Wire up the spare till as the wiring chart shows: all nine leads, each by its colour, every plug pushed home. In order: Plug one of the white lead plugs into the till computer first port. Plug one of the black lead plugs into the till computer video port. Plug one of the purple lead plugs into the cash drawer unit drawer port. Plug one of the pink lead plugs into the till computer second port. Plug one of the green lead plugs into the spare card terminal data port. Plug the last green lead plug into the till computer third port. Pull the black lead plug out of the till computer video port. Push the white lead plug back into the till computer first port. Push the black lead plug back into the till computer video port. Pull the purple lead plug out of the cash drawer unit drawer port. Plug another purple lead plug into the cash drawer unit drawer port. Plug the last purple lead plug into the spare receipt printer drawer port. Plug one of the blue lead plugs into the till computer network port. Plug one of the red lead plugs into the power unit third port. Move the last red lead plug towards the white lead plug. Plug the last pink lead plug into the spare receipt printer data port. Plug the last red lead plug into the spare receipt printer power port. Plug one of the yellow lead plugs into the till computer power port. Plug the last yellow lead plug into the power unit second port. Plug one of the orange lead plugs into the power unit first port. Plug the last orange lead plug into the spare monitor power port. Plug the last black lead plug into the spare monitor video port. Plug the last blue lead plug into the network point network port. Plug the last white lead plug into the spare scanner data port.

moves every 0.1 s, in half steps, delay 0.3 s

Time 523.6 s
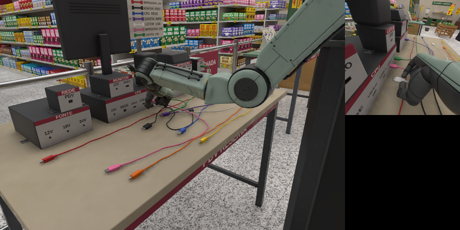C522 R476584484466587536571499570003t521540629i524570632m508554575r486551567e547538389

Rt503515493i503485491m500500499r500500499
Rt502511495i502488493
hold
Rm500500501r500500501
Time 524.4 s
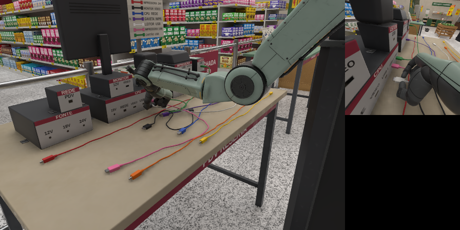C522 R475585486466587536571498570003t521540629i525570632m508554575r486552567e545536390

R489500510500504500500
R494498505
R494498505
R494500505
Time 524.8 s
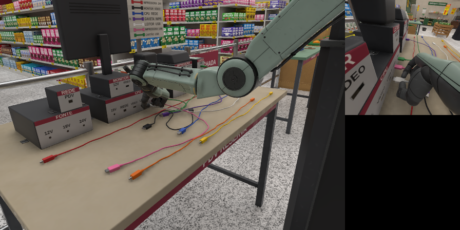C522 R472586489467587538575499567004t521540629i525570632m508554575r486552567e541532393

R494500505
R494500505
Rt502512495i502487493
Rt503514494i503485492
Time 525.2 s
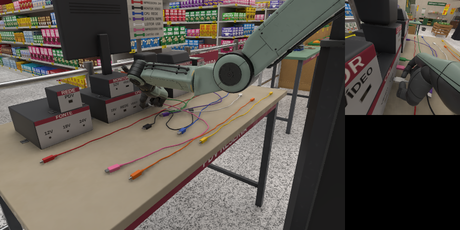C522 R471585490468587538575499566004t521540629i525570632m508554575r486552567e538530395

Rt503516492i503483490
Rt503518491i502481488
Rt504521489i501479486
R498500501t505523488i504477485
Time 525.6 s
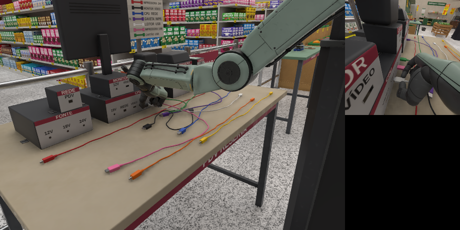C522 R471586490468587538575499566003t521540628i528570632m508554575r486552567e538529395

R496500502497500499500
R495500503496500497500
R495500504496500497500t505523488
R494500505
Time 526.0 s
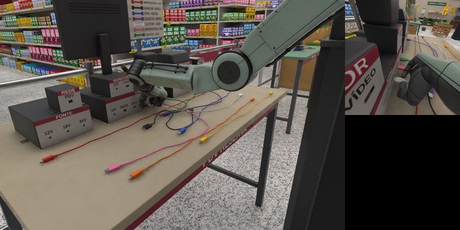C522 R470585491468587538575499566003t520540629i525570632m508554575r486552567e538529395

R492500506
hold
R492500506
hold
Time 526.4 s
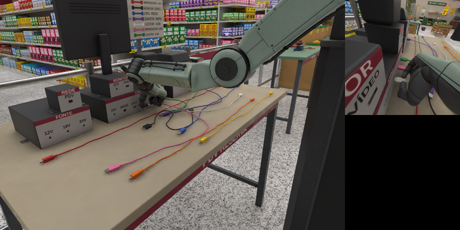C522 R470585491469588536575499566003t519540629i524570632m508554575r486552567e536527397

R490500507
R488500508
hold
R488500508
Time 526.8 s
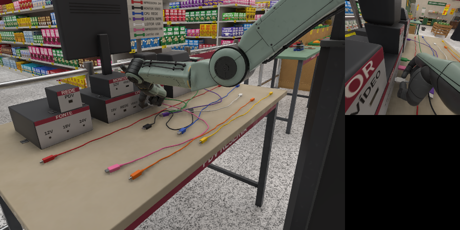C522 R470585491469588536575499566003t519540629i524570632m508554575r486552567e536526397

R486500509
R488500508
R490500507
hold
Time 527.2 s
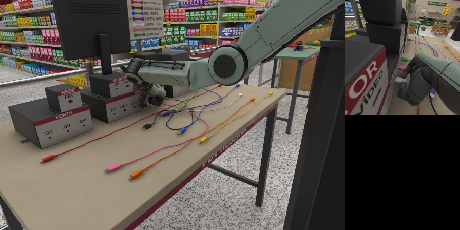C522 R469585492469588537575499566003t518540628i524570632m508554575r486552567e535526397

hold
R495500503t504515493i503484491
R498500501t501504498i501496498
R498500501t500499500i500501500
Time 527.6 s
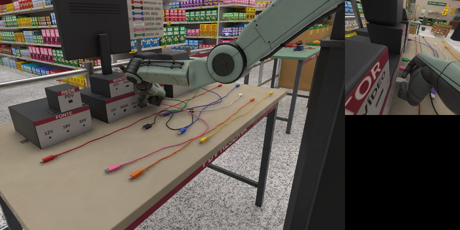C522 R469585492469588537575499566003t518540628i524570632m508554575r486552567e534524398

R499498498
R501490497t500499500i500501500
R505482496499500498500t500499500i500501500
R513468489t500496500i500503500
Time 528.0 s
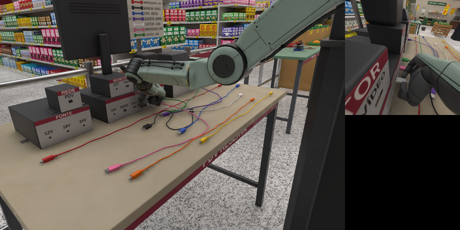C522 R469585492469588537575499566005t518539628i524571632m508554575r486552567e535525398

R519462484500498500500t502493501i499508499m500499506r500498505
R521466479500486500500t503492500i499509498m500497509r500496508
R520474477500474500500t503496500i499506498m500499510r500497508
R519480475500468500500t502499500m500500507r500499507
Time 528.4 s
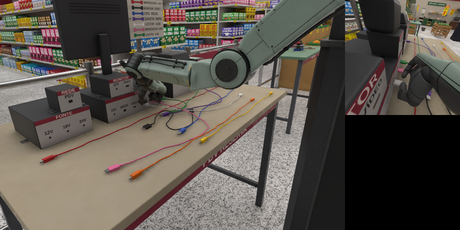C522 R471580490469588536575499566008t518537628i524574632m508554575r486552567e537528396

R515484475500466500500t501501500m500501505r500500505
R513488476500466500500m500500503
R510490475500466500500m500500502
R509490473501464502500
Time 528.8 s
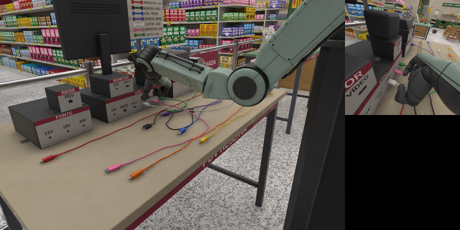C522 R474574485463588529560499580016t522531629i523581630m508552587r486549577e547537390

R509492473501464502500
R507494472500464500500
R505496473500466500500
R505498473498466501500
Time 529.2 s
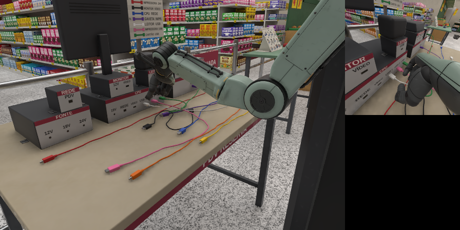C522 R476572478456588518536499593016t522532629i523581630m508552589r486549579e557544385

R505500473498464501500
R503500474501464502500
R500500473501464502500
R498500474500466500500
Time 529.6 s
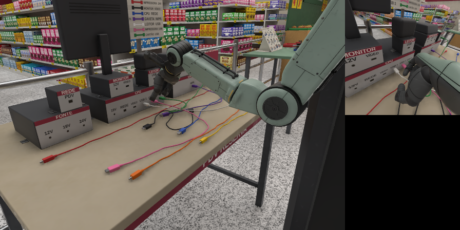C522 R477571472453588505510499600016t522532629i523581630m508552589r486549579e564548382

R498504474500466500500
R498506474498464501500
R498506474498464501500
R497508475500466500500
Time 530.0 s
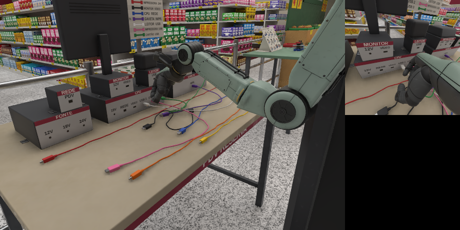C522 R477571465453588493482498598016t522532629i523581630m508552589r486549579e569550381

R495510476500466500500
R495512476498464501500
R498516477498464501500
R497518479500466500500
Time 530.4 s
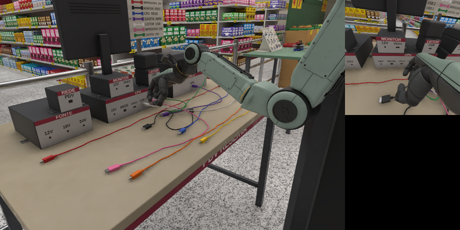C522 R477573459457588481456498590016t522532629i523581630m508552589r486549579e571550381

R496520482500466500500
R497530484500472500500
R497538486498480501500
R498526492498490501500
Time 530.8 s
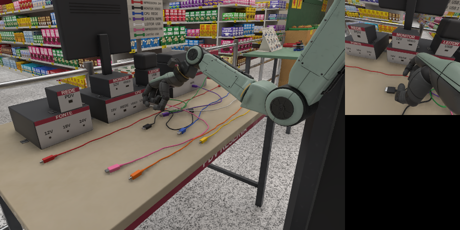C522 R476576453464588470434498575016t522532629i523581630m508552589r486549579e571550384

hold
hold
R493516486
R488534475502500499500
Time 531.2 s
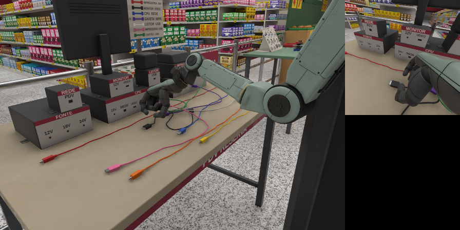C522 R476583451468588465424498566016t522532629i523581630m508552589r486549579e571549386

R489538478
R494536487
R497530495
R499522498
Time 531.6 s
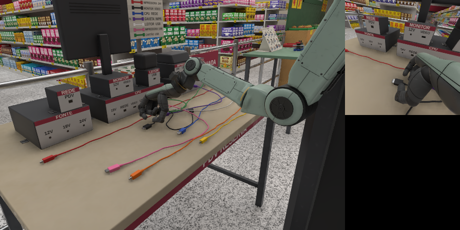C522 R474587447468588466424498566016t522532629i523581630m508552589r486549579e571549384

R500512500
Rt500500501
hold
hold
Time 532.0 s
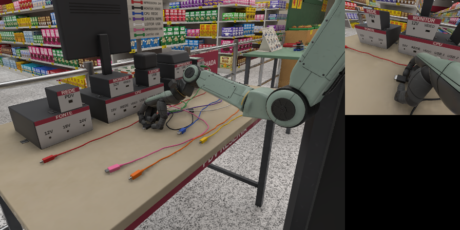C522 R474592446468588466425498566016t523532628i523581630m508552589r486549579e571550383

Rt499503501i500497500
Rt499504501i501495500
hold
Ri501495500
Ri500495500
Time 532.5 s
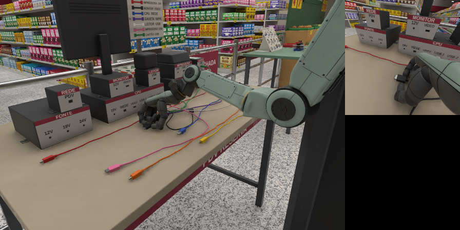C522 R474592446468588466425498566014t523533628i523580630m508552589r486549579e571550383

Rt498502500
Rt499501500i499500500
Rt499507498i501493497m500500499r500500499
Rt500515494i503485492m500500496r500500496
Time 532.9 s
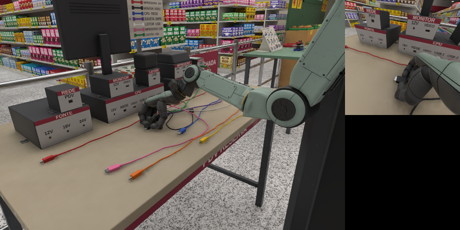C522 R474592446468588466425498566009t524536628i524574631m508552589r486549579e571550383

Rt501521491i504479489
Rm500500496r500500496
Rm500500496r500500497
R499508498t501521490i503479488m500500496r500500497
Rt501522490m500500496r500501497
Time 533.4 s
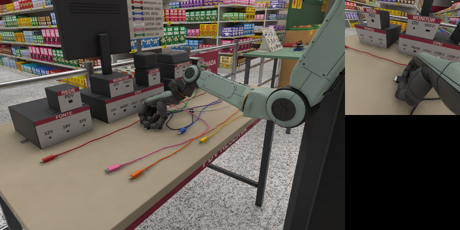C522 R474593446468588466425498566006t524537628i524572630m508553586r486549576e571550383

Rm500500496r500501497
hold
R500500500499504498500t501522489m500500497r500501497
R501484502499510498500
